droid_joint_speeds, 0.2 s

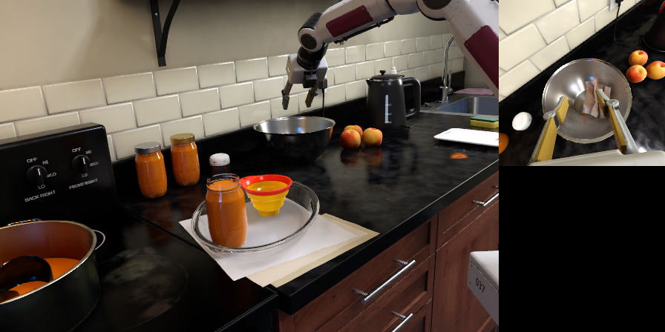R joints 49 33 73 -33 38 -132, 442 -627 205, 15 -68 -71, -98 -21 -1, 60. Camera 509 653 409, 7 -95 -30, -100 -5 -7

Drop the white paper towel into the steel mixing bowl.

[-0.07, -0.23, 0.09, 0.03, 0.15, -0.02, 0.58]
